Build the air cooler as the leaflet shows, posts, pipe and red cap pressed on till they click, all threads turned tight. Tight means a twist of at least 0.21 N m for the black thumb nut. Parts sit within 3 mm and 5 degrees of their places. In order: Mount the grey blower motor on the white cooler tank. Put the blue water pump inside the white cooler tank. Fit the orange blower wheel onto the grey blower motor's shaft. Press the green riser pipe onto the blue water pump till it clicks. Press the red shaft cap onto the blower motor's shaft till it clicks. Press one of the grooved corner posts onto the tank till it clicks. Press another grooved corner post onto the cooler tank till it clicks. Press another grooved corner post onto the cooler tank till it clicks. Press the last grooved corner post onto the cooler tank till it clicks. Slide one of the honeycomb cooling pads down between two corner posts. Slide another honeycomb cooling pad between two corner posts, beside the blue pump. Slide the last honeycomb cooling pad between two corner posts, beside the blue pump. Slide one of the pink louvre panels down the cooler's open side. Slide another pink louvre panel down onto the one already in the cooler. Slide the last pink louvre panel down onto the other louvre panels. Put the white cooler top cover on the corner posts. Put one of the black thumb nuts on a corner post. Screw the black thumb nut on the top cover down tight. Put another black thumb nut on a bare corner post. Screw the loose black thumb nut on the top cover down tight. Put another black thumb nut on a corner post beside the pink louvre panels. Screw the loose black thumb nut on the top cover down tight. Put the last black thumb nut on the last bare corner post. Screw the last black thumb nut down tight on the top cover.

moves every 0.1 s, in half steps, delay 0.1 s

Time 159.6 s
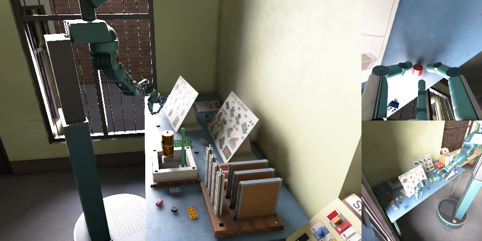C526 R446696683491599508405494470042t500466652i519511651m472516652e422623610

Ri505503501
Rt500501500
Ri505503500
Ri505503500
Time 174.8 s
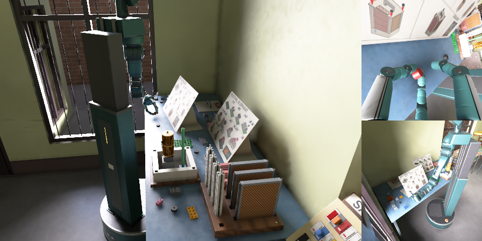C526 R449694678549556433446459427031t500479652i528516653m484509654e425638641

R500504500
hold
hold
hold
R500502500
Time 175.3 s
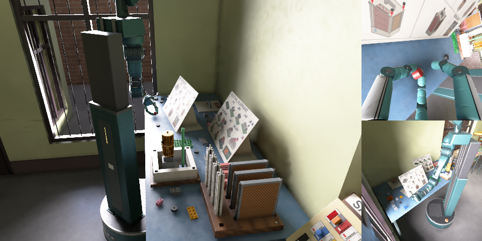C526 R449694678549556433446459427031t500479652i528516653m484509654e425638642

R500504500
hold
hold
hold
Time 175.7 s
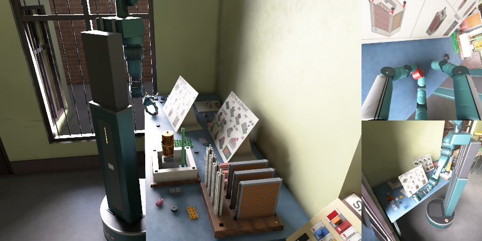C526 R449695678549556433446459427031t500479652i528516653m484509654e425638642

R500502500
R500504500
hold
hold
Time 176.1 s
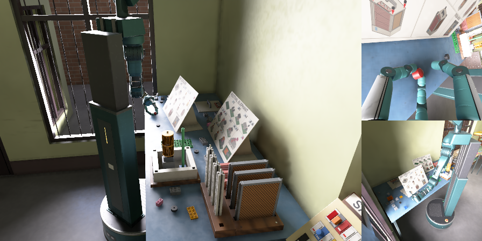C526 R449695679549556433446459427031t500479652i528516653m484509654e425638642

R502502499
hold
Rt500496499m497502500
hold
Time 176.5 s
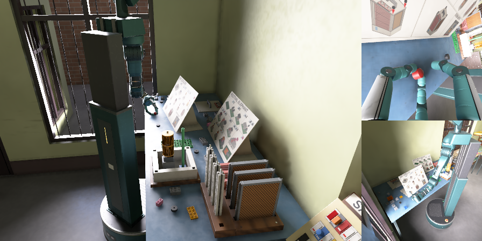C526 R449695678549556433446459426032t500479651i528516653m484509654e425638642

Rt500496499
Rt500495499m497502500
Rt500495500
Rt500493501m497502500
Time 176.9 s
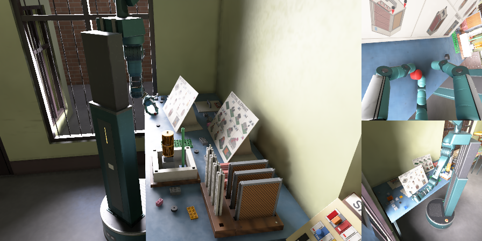C526 R449695678549556433446459427035t500475649i528516653m483510653e425638642

Rt500489503m497502500
Rt500487504m497502500
Rt500487504m496502500
Rt500487503m495503501
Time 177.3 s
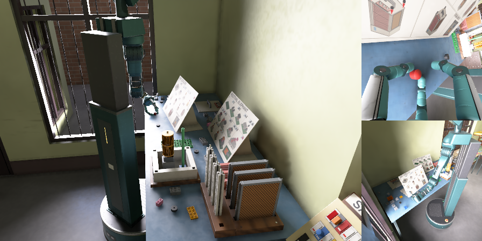C526 R449695678549556433446459427040t500472650i528516653m479512653e425638642

R501504502498498501500t500487503m494503501
Rt500487503m493504502
Rm493504502
Rm493504502
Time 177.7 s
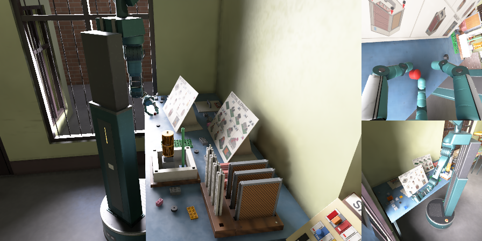C526 R449694678549555433446459426044t500469651i528516653m476514653e425638642

Rt500489503m493504502
R501506502t500490503m493504502
Rt500491503
R501506502
R501504504
R497502507
R495498511
R490494514
